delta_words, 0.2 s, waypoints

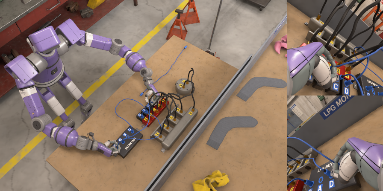R -188 1571 668, 76 39 53, 52 12 -84, 0, tips 17 38 106, 19 53 108, 7 45 62, -10 43 56. L 1 1559 939, -38 40 -83, -92 -22 32, 0, tips 16 -40 104, 19 -54 108, 6 -45 62, -10 -43 56. Base. Camera 1639, -2 84 55, 100 3 0

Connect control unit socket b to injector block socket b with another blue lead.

R left 3 down 11 away 1 tipaway 0 open 1t504521486i505480484m500500501r500499500 L right 0 open 1t505480487i505520485m500500500r500500500 B500500500
